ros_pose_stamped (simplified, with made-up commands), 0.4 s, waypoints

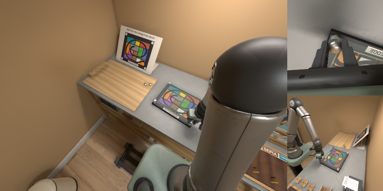R 354 62 57, 0 0 -100, -34 94 0, 23. Base. Camera -6 188 690, 49 30 -82, 53 -85 0
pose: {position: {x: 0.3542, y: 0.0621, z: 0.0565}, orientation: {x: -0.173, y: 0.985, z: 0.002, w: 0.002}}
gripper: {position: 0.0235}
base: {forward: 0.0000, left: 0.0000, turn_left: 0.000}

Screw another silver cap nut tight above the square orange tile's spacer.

pose: {position: {x: 0.3542, y: 0.0621, z: 0.0567}, orientation: {x: -0.484, y: 0.875, z: 0.001, w: 0.001}}
gripper: {position: 0.0385}
base: {forward: 0.0000, left: 0.0007, turn_left: 0.000}
